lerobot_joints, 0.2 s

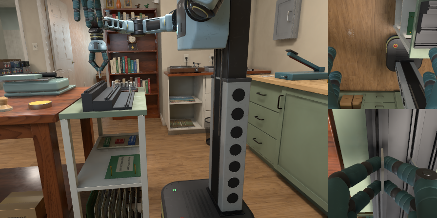R joints 86 39 -86 94 -93 91 55, 502 -149 954, 0 0 -100, -100 0 0, 0, tips 19 -6 130, 19 7 130, -19 7 130, -19 -7 131. L joints 121 61 -100 105 -71 103 -44, 438 271 1114, 0 0 -100, 0 -100 0, 112, tips 19 66 131, 19 -66 131, -19 -66 131, -19 66 131. Torso joints 694. Base. Camera 293 964 1005, -9 -97 -24, -99 10 -2
{"right_j1.pos": 86.1, "right_j2.pos": 38.6, "right_j3.pos": -86.3, "right_j4.pos": 93.8, "right_j5.pos": -92.9, "right_j6.pos": 91.1, "right_j7.pos": 54.9, "right_grip.pos": 0, "right_thumb_x.pos": 18.5, "right_thumb_y.pos": -6.3, "right_thumb_z.pos": 129.9, "right_index_x.pos": 18.6, "right_index_y.pos": 6.8, "right_index_z.pos": 130.3, "right_middle_x.pos": -18.6, "right_middle_y.pos": 6.5, "right_middle_z.pos": 130.5, "right_ring_x.pos": -18.6, "right_ring_y.pos": -6.7, "right_ring_z.pos": 130.5, "left_j1.pos": 120.8, "left_j2.pos": 60.5, "left_j3.pos": -99.7, "left_j4.pos": 105.2, "left_j5.pos": -70.8, "left_j6.pos": 102.6, "left_j7.pos": -44.4, "left_grip.pos": 100, "left_thumb_x.pos": 18.6, "left_thumb_y.pos": 66.1, "left_thumb_z.pos": 131.0, "left_index_x.pos": 18.6, "left_index_y.pos": -66.1, "left_index_z.pos": 131.1, "left_middle_x.pos": -18.6, "left_middle_y.pos": -66.1, "left_middle_z.pos": 131.0, "left_ring_x.pos": -18.6, "left_ring_y.pos": 66.1, "left_ring_z.pos": 131.0, "t1.pos": 694.3, "forward.pos": 0.0, "left.pos": 0.0, "turn_left.pos": 0.0}

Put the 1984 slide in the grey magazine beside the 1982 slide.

{"right_j1.pos": 84.3, "right_j2.pos": 50.0, "right_j3.pos": -86.4, "right_j4.pos": 99.7, "right_j5.pos": -93.7, "right_j6.pos": 89.7, "right_j7.pos": 49.4, "right_grip.pos": 0, "right_thumb_x.pos": 18.5, "right_thumb_y.pos": 15.2, "right_thumb_z.pos": 116.7, "right_index_x.pos": 18.6, "right_index_y.pos": -25.4, "right_index_z.pos": 106.9, "right_middle_x.pos": -18.6, "right_middle_y.pos": -27.0, "right_middle_z.pos": 105.8, "right_ring_x.pos": -18.6, "right_ring_y.pos": 27.7, "right_ring_z.pos": 105.9, "left_j1.pos": 120.8, "left_j2.pos": 60.5, "left_j3.pos": -99.7, "left_j4.pos": 105.2, "left_j5.pos": -70.9, "left_j6.pos": 102.6, "left_j7.pos": -44.5, "left_grip.pos": 100, "left_thumb_x.pos": 18.6, "left_thumb_y.pos": 66.1, "left_thumb_z.pos": 131.0, "left_index_x.pos": 18.6, "left_index_y.pos": -66.1, "left_index_z.pos": 131.1, "left_middle_x.pos": -18.6, "left_middle_y.pos": -66.1, "left_middle_z.pos": 131.1, "left_ring_x.pos": -18.6, "left_ring_y.pos": 66.1, "left_ring_z.pos": 131.0, "t1.pos": 694.3, "forward.pos": -0.1, "left.pos": -0.1, "turn_left.pos": 0.0}
